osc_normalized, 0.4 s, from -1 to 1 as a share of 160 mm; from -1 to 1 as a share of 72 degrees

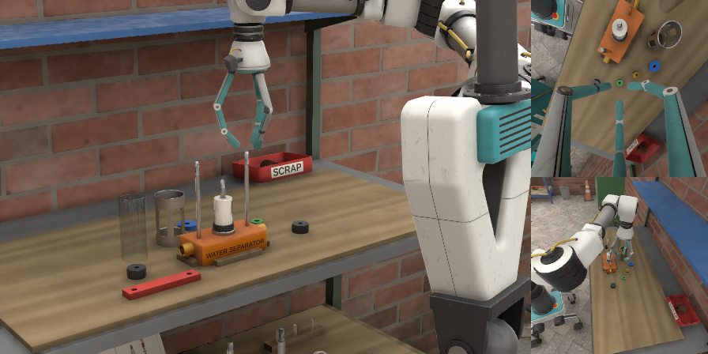R 627 -224 202, 0 1 -100, 98 -22 -1, 36, tips 0 -25 199, 21 12 199, -21 13 199. Base. Camera -491 1066 637, 61 -74 -29, -77 -64 -1

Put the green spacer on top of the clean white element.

[0.033, -0.119, -0.540, 0.000, 0.000, 0.000, 0.58, 0.000, 0.000, 0.000, 0.000, 0.000, 0.000, 0.000, 0.000, 0.000, 0.000, 0.000, 0.000]
